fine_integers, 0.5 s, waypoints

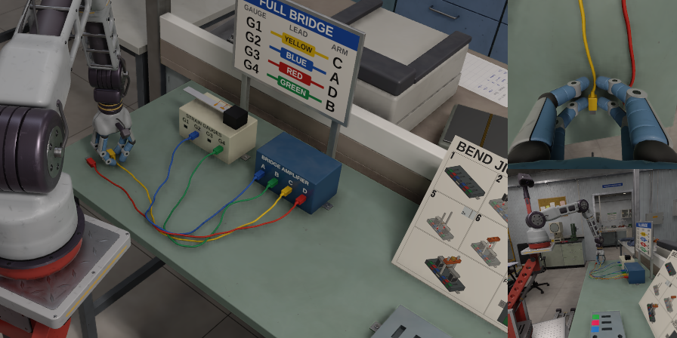R 658 224 16, 0 0 -100, -87 49 0, 8, tips 19 -11 146, 18 13 147, -18 14 147, -18 -14 147. Base. Camera -463 -612 1141, 71 28 -64, 42 -91 6
65846,22424,1551,-15791,27128,38,831,1854,-1130,14642,1842,1301,14676,-1842,1409,14713,-1842,-1394,14724,0,0,0

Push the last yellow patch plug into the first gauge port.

65841,22419,1534,-15795,27128,37,0,1855,-196,14666,1842,352,14700,-1842,1447,14581,-1842,-1418,14589,5,3,4
